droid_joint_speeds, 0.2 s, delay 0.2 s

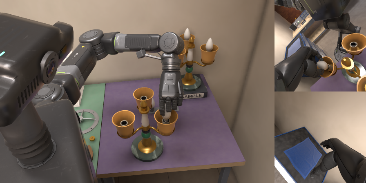R joints 18 108 19 88 107 -90 4, 339 -518 510, 0 0 -100, 100 0 0, 96, tips 15 -12 123, 21 106 124, 4 106 125, -13 107 122, -28 104 102. L joints 94 59 -86 105 129 -86 -72, 352 203 267, 0 0 -100, 50 87 0, 12, tips 8 -27 125, 23 -64 126, 6 -44 72, -10 -42 64, -22 -40 58. Torso joints 378. Base. Camera 91 -308 811, 24 74 -62, 93 -37 -8

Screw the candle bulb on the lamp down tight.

[0.00, 0.00, 0.00, 0.00, 0.00, 0.00, 0.00, 0.00, 0.000, 0.000, 0.000, 0.000, 0.000, 0.000, 0.000, 0.000, 0.000, 0.000, 0.000, 0.000, 0.000, 0.000, 0.000, 0.00, 0.00, 0.00, 0.00, 0.00, 0.00, 0.00, 1.00, -0.023, 0.037, 0.005, 0.024, -0.035, 0.010, 0.000, 0.000, 0.000, 0.000, 0.000, 0.000, 0.000, 0.000, 0.000, 0.000, 0.000, 0.000, 0.00]
